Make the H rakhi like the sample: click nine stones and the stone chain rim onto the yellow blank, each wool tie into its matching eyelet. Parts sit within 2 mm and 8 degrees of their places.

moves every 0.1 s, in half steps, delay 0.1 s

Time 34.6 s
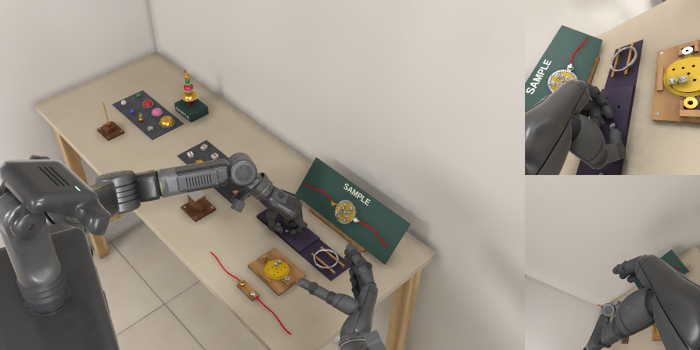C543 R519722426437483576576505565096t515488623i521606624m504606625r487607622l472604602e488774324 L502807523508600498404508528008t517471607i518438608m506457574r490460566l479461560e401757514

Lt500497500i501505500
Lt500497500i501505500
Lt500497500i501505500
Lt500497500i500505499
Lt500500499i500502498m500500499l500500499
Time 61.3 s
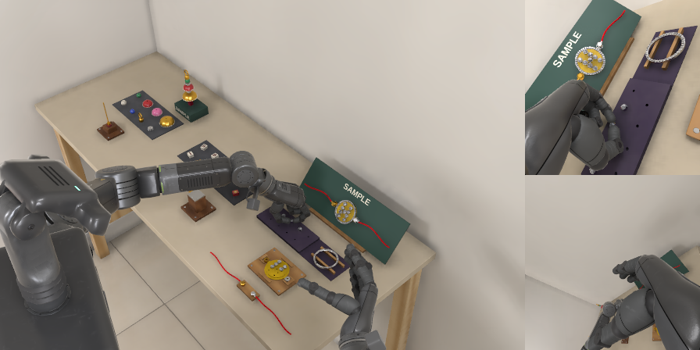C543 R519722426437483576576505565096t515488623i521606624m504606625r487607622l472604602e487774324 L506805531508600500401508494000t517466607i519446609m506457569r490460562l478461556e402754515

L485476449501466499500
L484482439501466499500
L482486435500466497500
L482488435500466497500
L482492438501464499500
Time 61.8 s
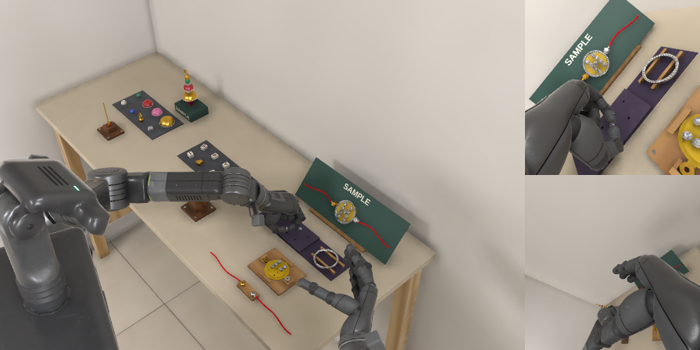C543 R519722426437483576576505565096t515488623i521606624m504606625r487607622l472604602e487774324 L502800518509599504407510466000t517466607i519446609m506456568r490459561l479460555e396756515

L483496437501464499500
L482500435501466499500
L482504435501466499500
L482510438501466499500
L485514446500468500500
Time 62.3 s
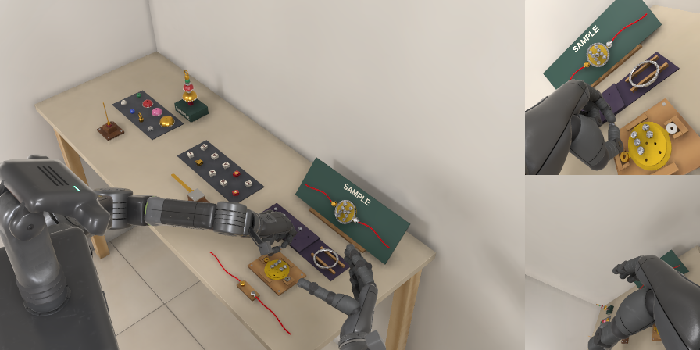C543 R519722426437483576576505565096t515488623i521606624m504606625r487607622l472604602e487774324 L497799502510599508423513438000t517466607i519446609m506456568r490459561l479460555e398766507

L490518462500468500500e526530467
L494516477501476499500
L497512492501488499500
L497508497
hold
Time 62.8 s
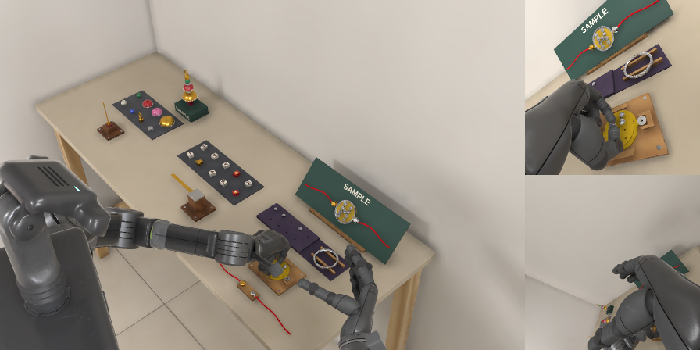C543 R519722426437483576576505565096t515488623i521606624m504606625r487607622l472604602e487774324 L495804493509599511439514422000t517466607i519446609m506456568r490459561l479460555e403773500

hold
hold
L501500499
L501502499
L501506499
L500508500
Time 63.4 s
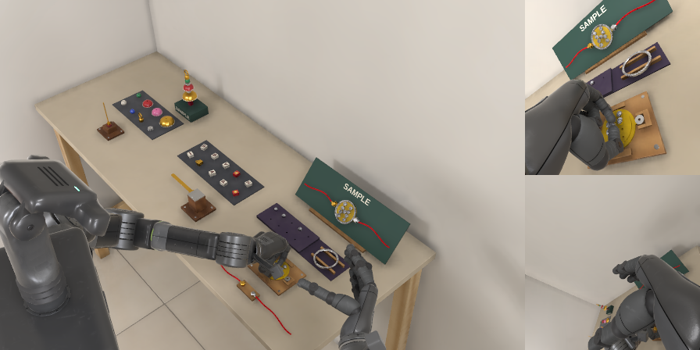C543 R519722426437483576576505565096t515488623i521606624m504606625r487607622l472604602e487774324 L495805493509599511439514422000t517466607i519446609m506456568r490459561l479460555e403774499

hold
hold
hold
hold
hold
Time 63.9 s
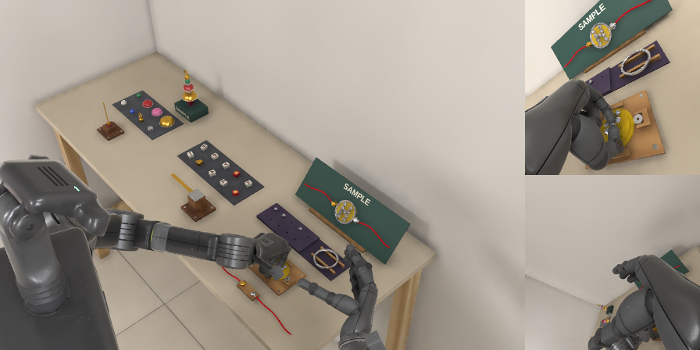C543 R519722426437483576576505565096t515488623i521606624m504606625r487607622l472604602e487774324 L495806493509599511439514422000t517466607i519446609m506456568r490459561l479460555e403774499

L499500501
hold
hold
L499500499
hold
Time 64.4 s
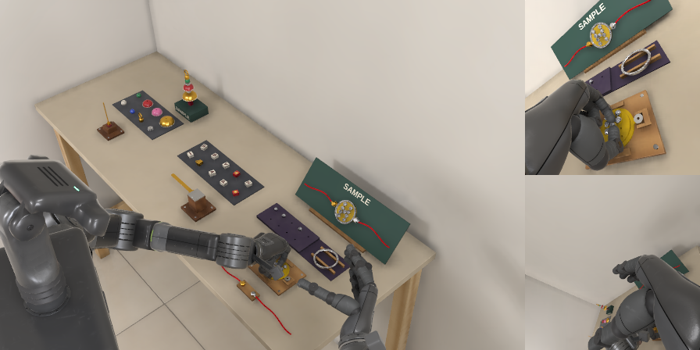C543 R519722426437483576576505565096t515488623i521606624m504606625r487607622l472604602e487774324 L495806494509599511439514422000t517466607i519446609m506456568r490459561l479460555e403774499

hold
Lt500499500i500501500
Lt500501500i500499500
Lt500502500
Lt500503500i500498500
Lt500503500i499497500
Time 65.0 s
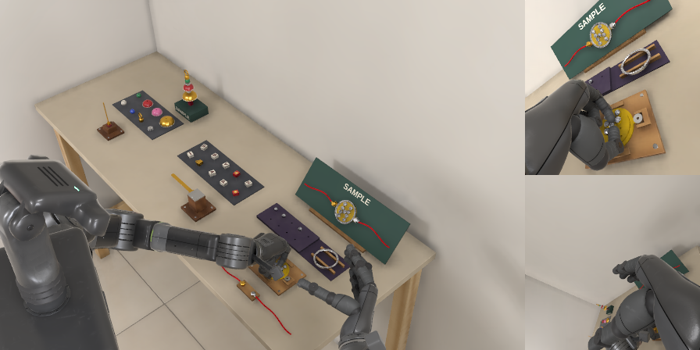C543 R519722426437483576576505565096t515488623i521606624m504606625r487607622l472604602e487774324 L495806494509599511439514422001t517467606i519445609m506456568r490459561l479460555e403774499

Lt500503500i499496500
Lt500503500
hold
L500492500t500502501i500499500
L499488499499500501500
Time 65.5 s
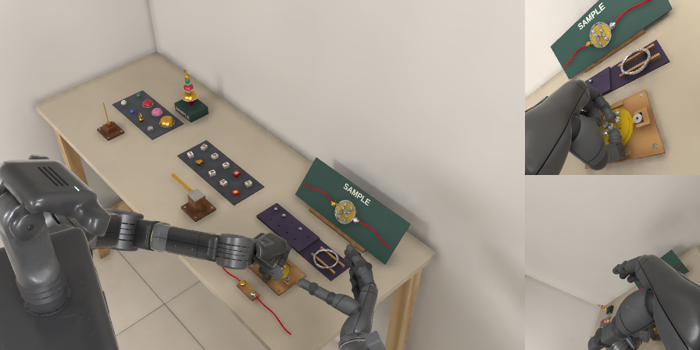C543 R519722426437483576576505565096t515488623i521606624m504606625r487607622l472604602e487774324 L495806493509599511439514422007t517471606i518441609m506456568r490459561l479460555e403774499

L496486496494500503500t500499500i500498499m500500502r500500501l500500501
L491488492492500506500t500496500m500501503r500500502l500501502
L486492489t500496499m500501504r500501503l500501504
L486496486t500497500m500501503r500501503l500501503
L489502492m500500502
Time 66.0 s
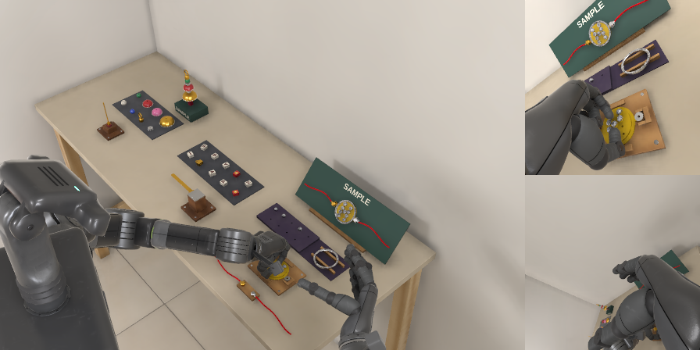C543 R519722426437483576576505565096t515488623i521606624m504606625r487607622l472604602e487774324 L493804492506600507439509421006t517469607i518439608m506457571r491459563l479461557e403773499

L496506496m500499502r499500502l500500501
L499514499
L499520499r500500501
L496526499499500501500
L494530497
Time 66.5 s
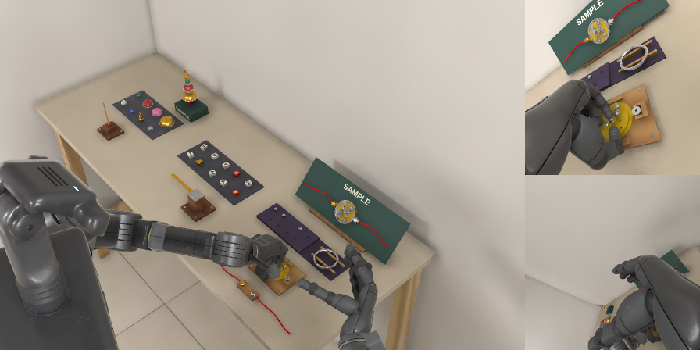C543 R519722426437483576576505565096t515488623i521606624m504606625r487607622l472604602e487774324 L492805491507600507439510421004t517467607i518439606m506456574r490460566l479461559e402774499

Li499499504
L494526494
Li499498507
hold
L494522494t500505500i498492508
L494508494t500507500i497488508
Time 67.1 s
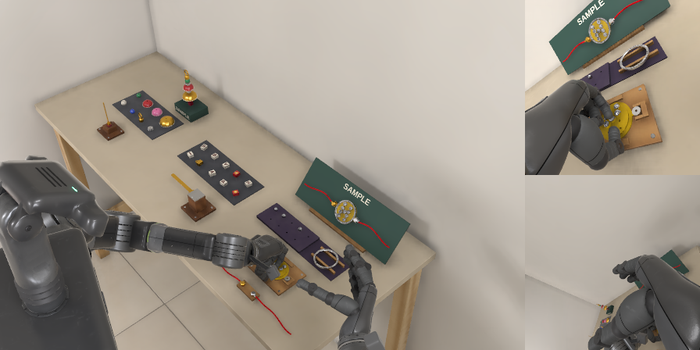C543 R518722425437483576576505565096t515488623i521606624m504606625r487607622l472604602e487774324 L493806492508599507439511421004t517467607i519440604m506456574r490460566l479461559e401774499

L494490500497502506500i497487508
L498482523499512504500i497488506
L502478549500524503500i498490504
L504478571500530500500i500501498e465450553
L503482586500530500500i501505496e461444554
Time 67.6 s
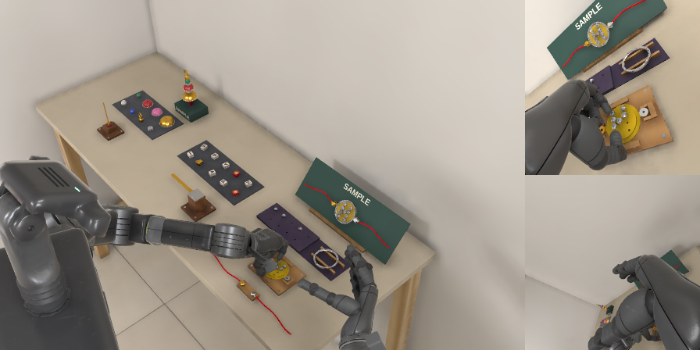C543 R519722425437483576576505565096t515488623i521606624m504606625r487607622l472604602e487774324 L492803495506600506432508427018t517474607i516426612m506456574r490460566l479461559e399771503

L503488595500532500500i502506496e460444547
L506492595499532499500i501503498e465448539
L506496595499532499500
L506500595500530500500
L506502595501530499500
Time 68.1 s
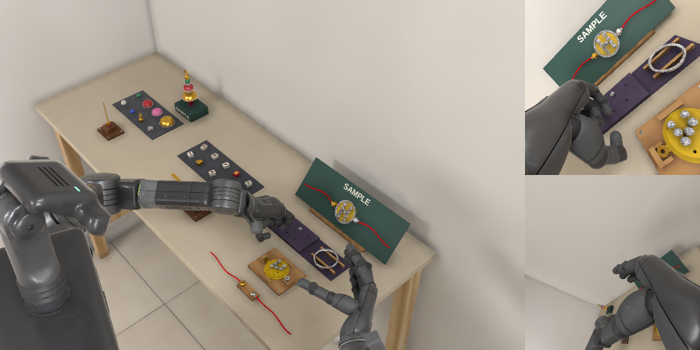C543 R519722426437483576576505565096t515488623i521606624m504606625r487607622l472604602e488774324 L494801520507600503414508449015t517474607i517432608m506456574r490460566l479461559e391757514

L504506590501532499500
L503508575501532499500
L501512557500530500500
L501512534501524499500
L502510516501516499500
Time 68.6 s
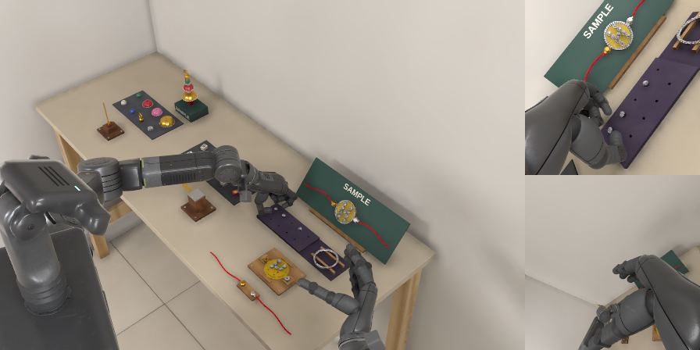C543 R519722426437483576576505565096t515488623i521606624m504606625r487607622l472604602e488774324 L495803541508600502403508475015t517474607i517432608m506456574r490460566l479461559e392750518

L501506504
hold
L499498496
hold
hold
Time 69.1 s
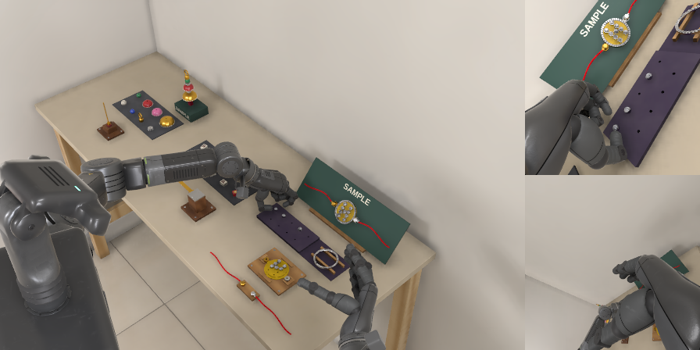C543 R519722426437483576576505565096t515488623i521606624m504606625r487607622l472604602e488774324 L496805544508600501402508482015t517474607i517432608m506456574r490460566l479461559e394751518

hold
L499496496
hold
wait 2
L499502499t500496500i500506500
L497508500
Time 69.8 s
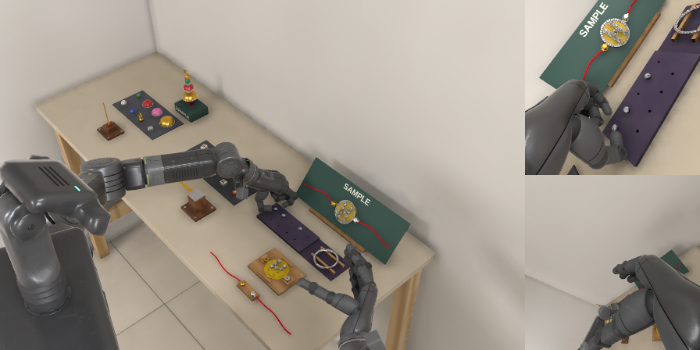C543 R519722426437483576576505565096t515488623i521606624m504606625r487607622l472604602e488774324 L495805544508600502402508482015t517474607i517432608m506456574r490460566l479461559e393751518

L499508499i500506500
L499506499t500498500i501506500
L499504499t500498500i501506500
Lt500498500i501506500
Lt500497500i501506499
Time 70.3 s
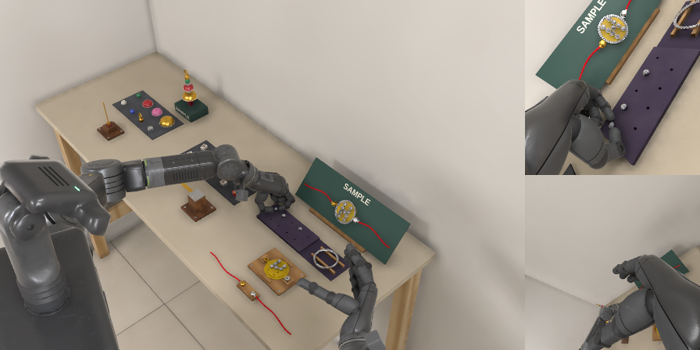C543 R519722426437483576576505565096t515488623i521606624m504606625r487607622l472604602e488774324 L495807544508600501402508482005t517469606i519442609m506456574r490460566l479461559e394752517

Lt500496500i500506499
L500500497t500496500i500504499
Lt500501500i500501499
Lt501499499i501503498m500500498r500500498l500500499
Lm500500497r500500497l500500498
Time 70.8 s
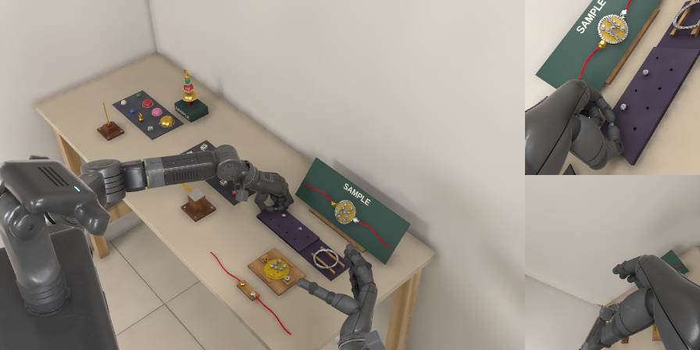C543 R519722426437483576576505565096t515488623i521606624m504606625r487607622l472604602e488774324 L495807544508600501402508482000t517466606i519446608m506456574r490460566l479461559e394752517

Lt501498499m500500497l501500497
Lm500500497r500500497
L500490497
L499480496500502500500m500500498r500499498l500499499
L500472486500508500500
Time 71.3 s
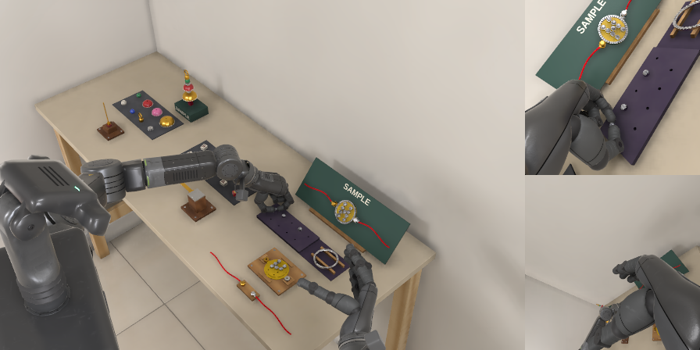C543 R519722426437483576576505565096t515488623i521606624m504606625r487607622l472604602e488774324 L495806544508600501402508482000t518466606i519446609m506456569r490460562l479461556e394751517

L500472469500512500500
L501474442500514500500
L500476419500514500500
L501482407500516500500
L501486404500516500500
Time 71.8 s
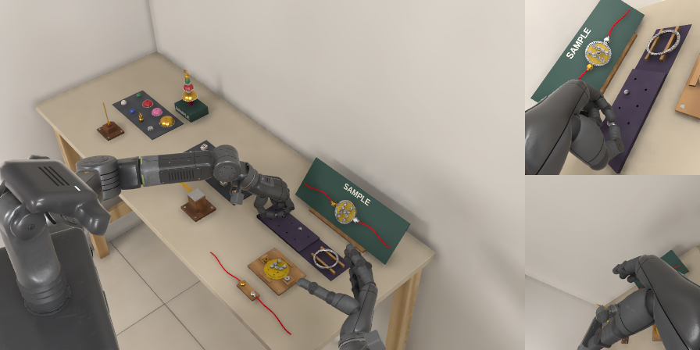C543 R519722426437483576576505565096t515488623i521606624m504606625r487607622l472604602e488774324 L495800530508600501401508493000t518466606i519446609m506456568r490459561l479460555e391750518

L500490405500516500500
L500494405500514500500
L501500404497514500500
L503502405497516500500e510512493
L501508409500516500500e513514493
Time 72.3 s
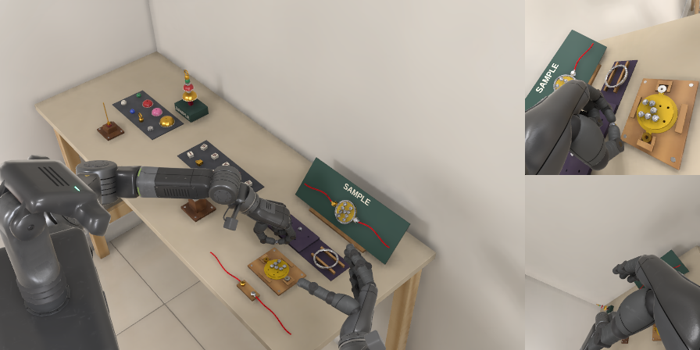C543 R519722426437483576576505565096t515488623i521606624m504606625r487607622l472604602e488774324 L496799505508600499401508507000t518466606i519446609m506456568r490459561l479460555e390752517

L500512419500516500500
L501516442500514500500
L501514465500512500500
L500512483500508500500
L498510493t499499500i500504498l500500499
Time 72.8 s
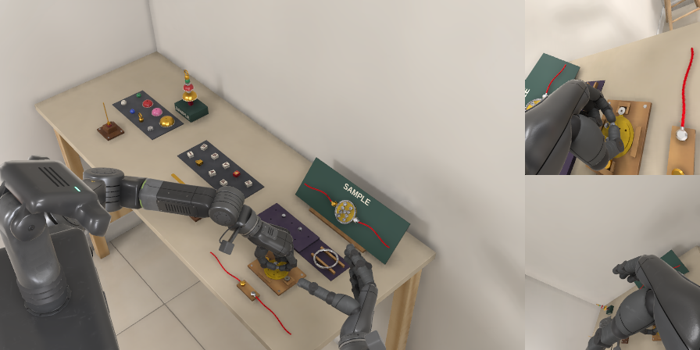C543 R519722426437483576576505565096t515488623i521606624m504606625r487607622l472604602e488774324 L496803490508600498402508519000t518466606i519446609m506456568r490459561l479460555e393756515

hold
hold
hold
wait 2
L499498501
hold
